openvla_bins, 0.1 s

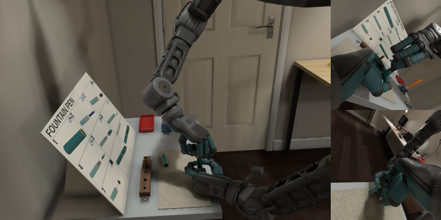R 94 141 797, 11 93 35, 82 11 -57, 13, tips 17 27 106, 18 66 107, 6 44 74, -10 40 66. L 99 154 826, -19 -43 88, 98 -14 15, 3, tips 18 -34 106, 18 -58 108, 6 -44 63, -10 -42 56. Base. Camera 559, -6 -90 -44

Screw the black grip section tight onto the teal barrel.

129 127 129 132 124 128 35 128 128 128 128 128 128 128 128 128 128 128 128 128 128 128 128 128 128 0 128 128 128 128 128 128 128 128 128 128 128 128 128 128 128
